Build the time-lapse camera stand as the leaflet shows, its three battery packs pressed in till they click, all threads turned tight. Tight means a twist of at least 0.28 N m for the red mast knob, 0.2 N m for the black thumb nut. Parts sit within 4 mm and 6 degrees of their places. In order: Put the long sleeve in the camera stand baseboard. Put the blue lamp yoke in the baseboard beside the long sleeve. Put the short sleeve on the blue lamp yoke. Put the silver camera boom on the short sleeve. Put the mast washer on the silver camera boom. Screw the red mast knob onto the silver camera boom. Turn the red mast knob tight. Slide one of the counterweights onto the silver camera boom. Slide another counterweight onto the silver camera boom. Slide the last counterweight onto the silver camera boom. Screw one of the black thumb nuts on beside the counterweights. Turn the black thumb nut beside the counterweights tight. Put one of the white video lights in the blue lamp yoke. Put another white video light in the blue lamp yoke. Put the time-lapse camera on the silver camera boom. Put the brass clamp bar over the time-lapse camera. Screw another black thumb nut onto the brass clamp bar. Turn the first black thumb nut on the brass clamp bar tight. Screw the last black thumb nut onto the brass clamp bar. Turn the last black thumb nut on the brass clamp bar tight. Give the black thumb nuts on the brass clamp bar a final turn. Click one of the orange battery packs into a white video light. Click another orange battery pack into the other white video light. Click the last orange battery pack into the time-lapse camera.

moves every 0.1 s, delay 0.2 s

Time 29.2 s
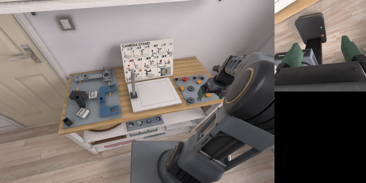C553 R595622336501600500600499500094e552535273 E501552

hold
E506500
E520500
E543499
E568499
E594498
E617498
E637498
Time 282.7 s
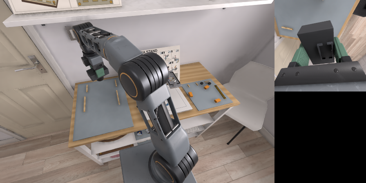C550 R450597366500600500566500425058e504548301 E485550

R548489506500486500500
R551496507500485500500
R553498507500485500500
R554499507500486500500
R554499507500486500500
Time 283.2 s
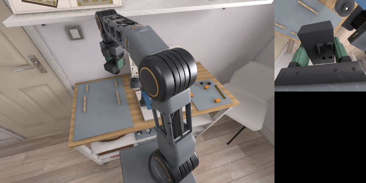C550 R475589369500600500584500446058e516541296 E485550

R554499507500485499500
R554499507500485499500
R554499508500486500500
R554500508500486500500
R554499507501485500500
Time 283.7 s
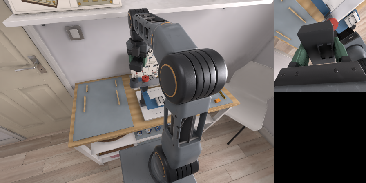C550 R504589373500600500596500471058e526538291 E485550

R553499507501485500500
R553501507500486499500
R552505508500486499500
R546515507500486500500
R540525506500486500500
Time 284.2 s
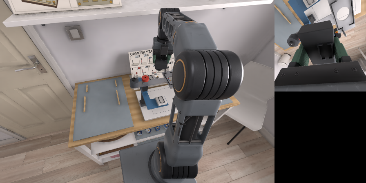C550 R533589377500600500600500498058e532537291 E485550

R532533505500487499500
R525535504501489499500
R516529502501493500500
R508518501500496500500
R503508501
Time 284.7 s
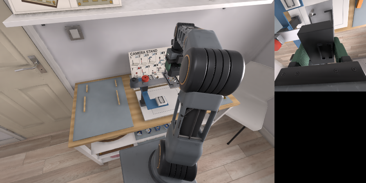C550 R551605379500600501598500522058e537539296 E485550

hold
hold
hold
R500501500
R500504500
R500506500
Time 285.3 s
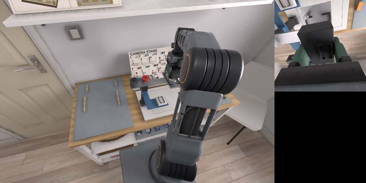C550 R553608379500600501597499524058e538540297 E485550

R500507500500500499500
R501507499
R500506499
R500504500
R500502500
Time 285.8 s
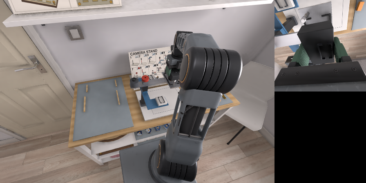C550 R553612379501600500597499524058e538540298 E485550

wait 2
R500499500
hold
R500500500
R500502500
R500505500
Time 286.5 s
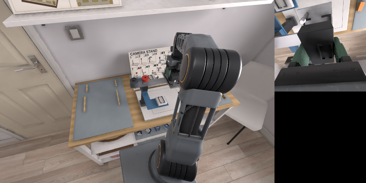C550 R553613379501600500597499524058e538540298 E485550

R500508500
R500510500
R500510500
R500507500
R500504500
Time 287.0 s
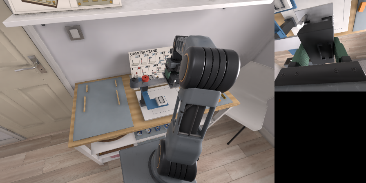C550 R553617379501600500597499524058e538541299 E485550

R500502500
hold
hold
R500501499500501500511
hold
hold
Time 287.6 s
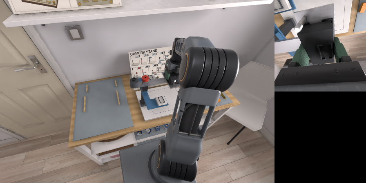C550 R553619380501600501597499524058e539541300 E485550

hold
hold
hold
R500497501
R500491500
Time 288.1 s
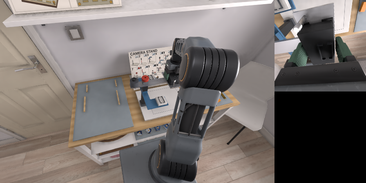C550 R553620379501600501597499523069e539541300 E485550

R501482498
R502473494500499500500
R505469485
R509469472
R513473461
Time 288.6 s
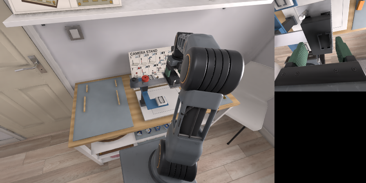C550 R554610377501600501597499524069e538540297 E485550

R515478454499499501500
R516486451499498501500
R516493450
R514497457
R510499470
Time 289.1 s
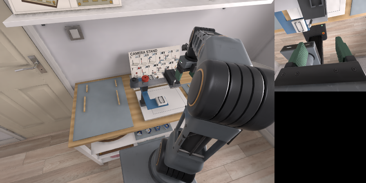C550 R561599355500600501597500525069e536535277 E485550

R506501483499499500500
hold
hold
hold
R500500500
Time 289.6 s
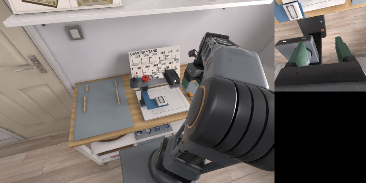C550 R565598343500600500596500526069e532534266 E485550

B499500502
B497500509
B493500519
B489500530
B486499539
